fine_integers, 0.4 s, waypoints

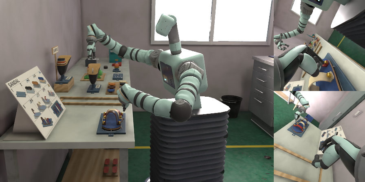R 525 -274 279, -9 4 -99, 46 89 0, 12, tips 15 22 90, 15 57 92, 5 37 62. L 405 102 67, 12 -37 -92, 29 90 -33, 0, tips 17 -37 67, 15 -37 104, 5 -37 63. Base. Camera 684 1435 548, -24 -93 -27, -97 25 1
52472,-27445,27889,-7196,-29568,-320,1157,1453,2242,9003,1465,5669,9185,537,3650,6221,40527,10173,6740,4023,28873,-5359,0,1739,-3743,6740,1492,-3741,10360,513,-3681,6255,0,0,0

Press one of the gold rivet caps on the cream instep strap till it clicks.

52585,-27417,27785,-7196,-29558,-305,1209,1456,2235,9004,1478,5691,9118,539,3655,6192,43007,12405,6089,4048,28909,-5359,0,1771,-3764,6761,1485,-3924,10371,519,-3694,6281,-10,0,3
